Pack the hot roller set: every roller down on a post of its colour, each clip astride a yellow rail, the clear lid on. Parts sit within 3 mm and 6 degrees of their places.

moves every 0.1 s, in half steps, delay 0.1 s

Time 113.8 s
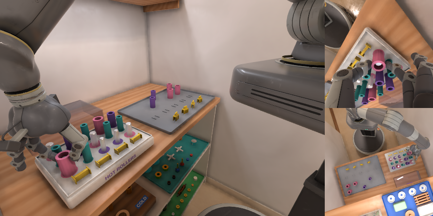C526 R433574332499599517400499500032t500470675i530595676m500525678r470594676e505444347

Rt500498500m500502500
R500502500t500497500m500503500
R500490500t500496500m500504500
R502472501t500488500i500514493m500512500r500514493e509486508
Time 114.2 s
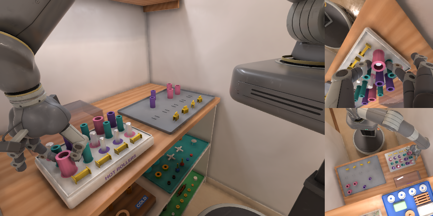C526 R433574332499599517400499500036t500468676i530595676m500527678r470594676e505444347

R503450507t500491500i500520489r500517491
R508438517500502500500t500494500i500522486r500517490
R519448537500506500500i500515489r500516489
R530466559500510500500i500510492r500513490
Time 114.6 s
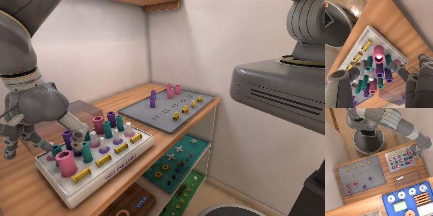C526 R433565333499599517400499500057t500459676i530613666m500539678r470610668e509439349

R541488581500514500500i500506495r500510492
R548502593501516498500i500504497
R549508599501516498500
R549508599500516500500i500501499
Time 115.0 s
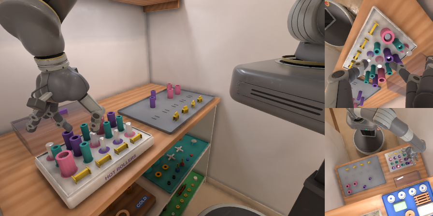C526 R442561350500598518400499510058t500459676i530623658m500540678r470623658e516431357

R551510600498516499500r500501499
R551508600500516500500
R551510600500518500500
R549508599500518500500
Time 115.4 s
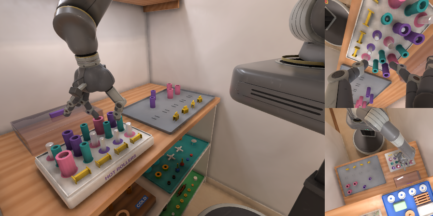C526 R452563372502598517402499522058t500458676i530624657m500540678r470624657e522427366

R549508599500516500500
R552510598500516500500
R551508600500516500500e526498547
R549508599501516498500e526500547
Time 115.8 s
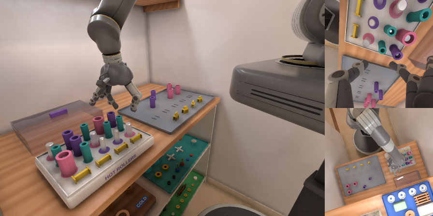C526 R463565393504599516406498534058t500458676i530624657m500540678r470624657e527425375

R551508600503516499500
R549510599502516501500
R549508599500516500500
R551508600500516500500
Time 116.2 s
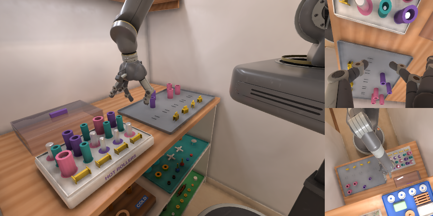C526 R474567415506598516411498545058t500458676i530624657m500540678r470624657e533425385

R549510599502516501500
R550508597502516501500
R549508599502516501500
R551510600500516500500
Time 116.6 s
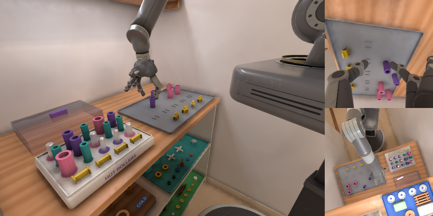C526 R485569437508598516417498556058t500458676i530624657m500540678r470624657e538428395

R549508599500516500500
R549508599502516501500
R549508599502516501500
R552510598502516501500
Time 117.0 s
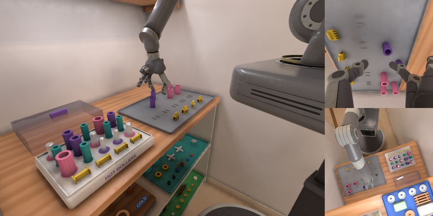C526 R495571459510598515425498566058t500458676i530624657m500540678r470624657e543433405

R552510598502516501500
R548508596502516501500
R544510588502514501500
R538512576502512501500
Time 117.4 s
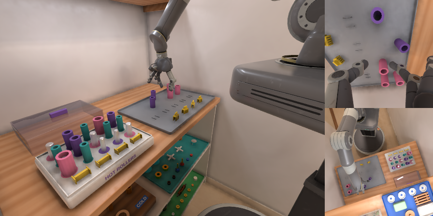C526 R505573478511598514432497574058t500458676i530624657m500540678r470624657e548441415

R526510551503508499500
R515508527501504498500
R503504509
R501502503502500501500
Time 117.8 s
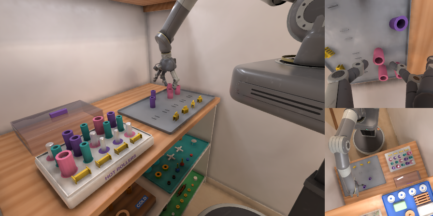C526 R512576493512598513439497579058t500458676i530624657m500540678r470624657e550447420

R500500500
hold
hold
hold
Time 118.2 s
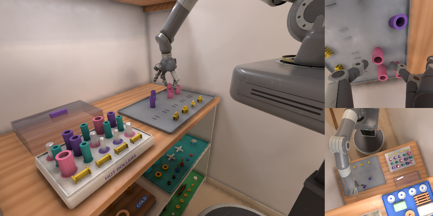C526 R512576493512598513439496579058t500458676i530624657m500540678r470624657e550447421

R499514497t500505500m500495500
R499526497
R501532498m500495500e499520512
R500528500500502500500t500505500m500495500e500518510
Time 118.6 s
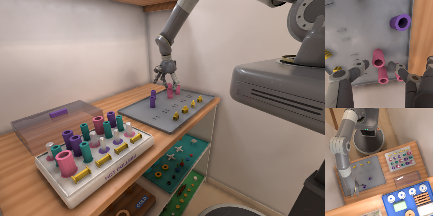C526 R512580493512598513439497579051t500462676i530624657m500536678r470624657e549449421

R501516498t500505500m500495500
Rm500495500
Rt500505500m500495500
Rt500504500m500495500
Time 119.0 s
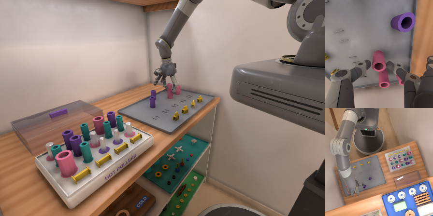C526 R512582493512598513439496579040t500467676i530624657m500530678r470624657e549451422

Rt500504500m500495500
Rt500504500m500495500
R500500500t500502500m500496499
Rt500506498i500495504m500489496r500495504
R500498500t500511496i500493506m500481493r500493506
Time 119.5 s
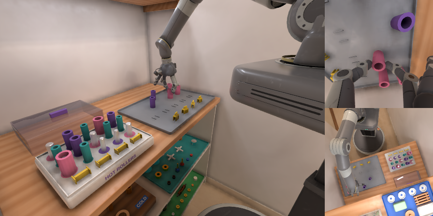C526 R512582493512598513439496579033t500470676i530624657m500526678r470624657e549451422

R500488500t500513496i500492506m500480493r500492506
R500472500t500514496i500492506m500480493r500492506
R496450495t500513496i500492506r500492506
R490434486i500492505r500492505
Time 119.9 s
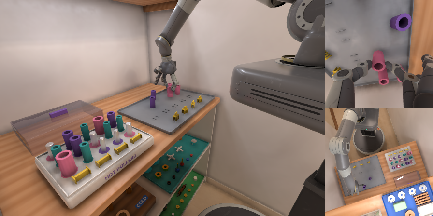C526 R512578493512598513439496579031t500471675i530615665m500525678r470615664e550449422

R475438466500504500500i500492505r500492505
R462454445500506500500i500492505r500492505
R449472426498508499500i500492505r500492504
R439482415498508499500i500492505r500492504
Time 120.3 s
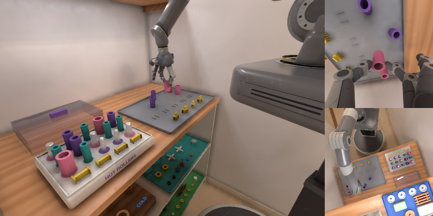C526 R507567486511598514441496581031t500471675i530606670m500525678r470606670e549440415

R435486410498508499500i500492504r500493504
R435486410500510500500
R435488410500510500500r500495503
R435488410498510499500i500498501
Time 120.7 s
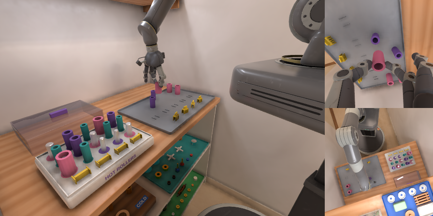C526 R492563464513598513448496585031t500471675i530596676m500525678r470598675e541434405

R437488411498510499500e470490463
R437488411498508499500e473492462
R437486411500508500500e471494461
R435486410500510500500
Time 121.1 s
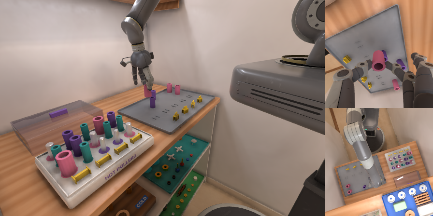C526 R478561444514598511454496589031t500471675i530595676m500525678r470595676e534431396

R435486410498510499500
R437488411498508499500
R437488411500508500500
R437488408500508500500
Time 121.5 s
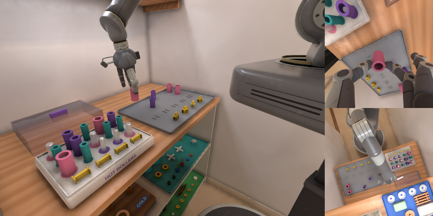C526 R466558427515598510460497591031t500471675i530595676m500525678r470595676e527431386

R435488410499508502500
R437488411499510502500
R439486412500510500500
R437486411500508500500
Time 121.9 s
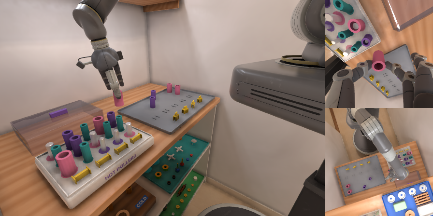C526 R451555404515598509467496594031t500471675i530595676m500525678r470595676e521433377

R435488410498508499500
R435488410498510499500
R437488411499510502500
R438488410499508502500
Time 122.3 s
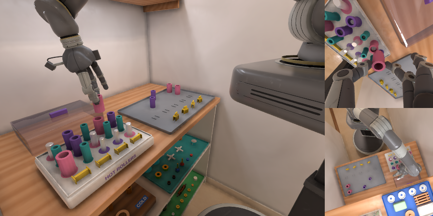C526 R438553387517598508473497596031t500471675i530595676m500525678r470595676e513438368

R438486410500508500500
R437488411500510500500
R435488410500510500500
R438490414499508502500
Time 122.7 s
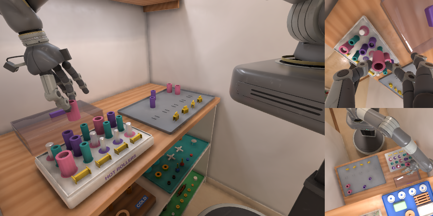C526 R424550367517598507480497598031t500471675i530595676m500525678r470595676e505447357

R447502425499506502500
R458516440500506500500
R474532463
R488542482499502502500
